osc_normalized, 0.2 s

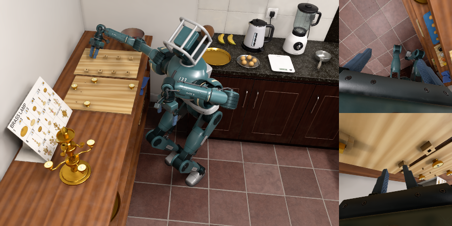R 280 -740 89, 54 15 -83, -17 98 6, 35. L 382 228 264, 0 0 -100, 0 -100 0, 110. Base. Camera 1176 1117 1407, -49 -54 -68, -76 64 4

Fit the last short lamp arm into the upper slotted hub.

[-0.208, -0.326, 0.049, 0.002, -0.129, -0.443, 0.37, 0.000, 0.000, 0.000, 0.000, 0.000, 0.000, -1.00, 0.000, 0.000, 0.000]
